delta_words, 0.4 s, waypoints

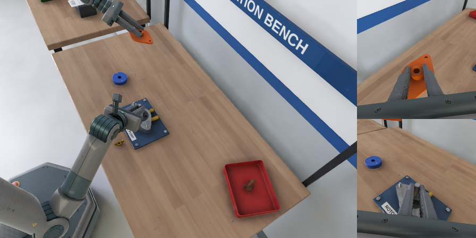R -94 806 605, 31 58 75, 92 0 -39, 13. L -124 734 996, 81 57 -12, -15 0 -99, 31. Camera 910, 6 82 57, 100 -8 0

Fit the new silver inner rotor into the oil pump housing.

R down 8 tipaway 0 close 13 L right 0 tipaway 0 close 30
